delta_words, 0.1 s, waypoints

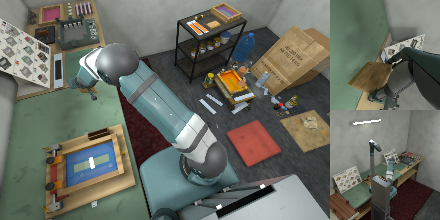R -448 666 549, -4 77 63, -100 0 -7, 60, tips 16 -3 124, 14 99 126, 6 45 63. Base. Camera 766, 0 87 50, 100 0 0

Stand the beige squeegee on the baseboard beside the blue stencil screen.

R right 1 up 10 tipnear 1 cw 1 close 15t501535499i501468502m500500500 B500500500
